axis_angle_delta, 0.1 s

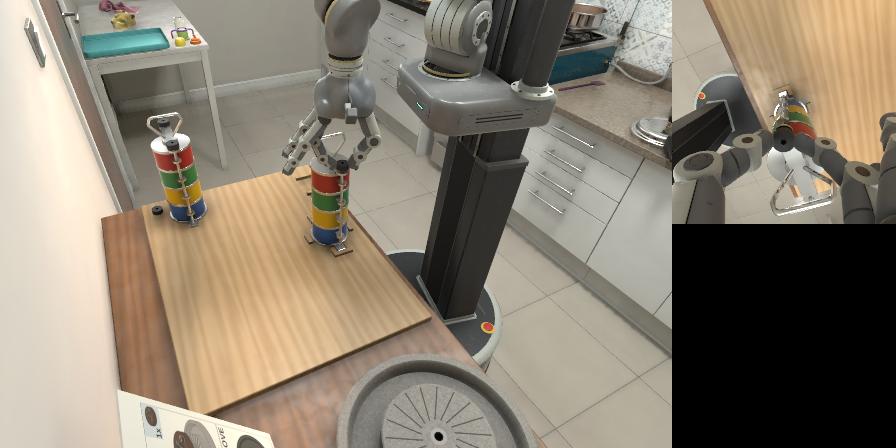R 377 216 258, 0 0 -100, 98 -18 0, 20, tips 0 -23 175, 30 107 171, 0 20 177, -30 110 169. Base. Camera 569 918 701, -19 -74 -64, -97 24 1

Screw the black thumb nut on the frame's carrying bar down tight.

position: 0.0 -0.1 0.0; rotation: 0.00 0.00 -1.00 24.0; gripper: 0.5; thumb: 0.0 1.2 -0.4; index: 0.0 -0.3 0.1; middle: 0.0 -1.9 -0.7; ring: 0.0 -0.3 0.2
base: 0.0 0.0 0.0
